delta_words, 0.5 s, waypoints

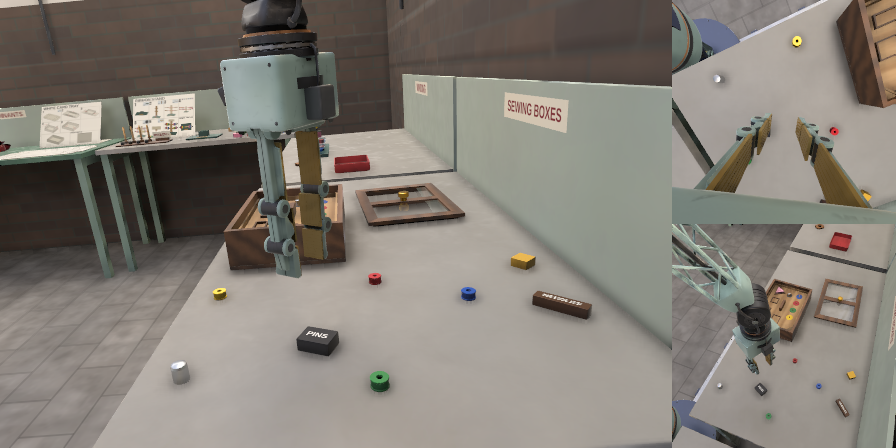R -65 218 570, -1 100 2, 52 -2 86, 50. Base. Camera 328, -3 31 95, 100 9 0

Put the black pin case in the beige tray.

R right 13 down 53 near 62 tipnear 1 ccw 7 tipright 1
